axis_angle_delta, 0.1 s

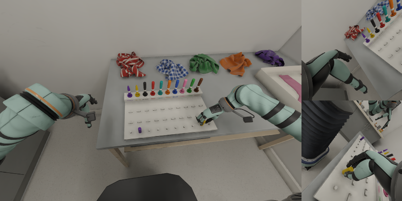R 373 -305 49, 0 0 -100, 4 100 0, 11, tips 13 27 105, 20 50 105, 5 51 106. L 400 169 177, 0 0 -100, -100 0 0, 81, tips 13 10 103, 18 -89 104, 3 -90 105. Base. Camera 151 -12 540, 61 -9 -79, -13 -99 2

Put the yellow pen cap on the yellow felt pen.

right position: 1.3 0.8 2.5; rotation: 0.41 -0.26 0.88 0.1; gripper: 0.0; thumb: 0.1 1.0 -0.4; index: -0.1 -0.4 -0.2; middle: 0.0 -0.4 -0.3
left position: 0.0 0.0 0.0
base: 0.0 0.0 0.0
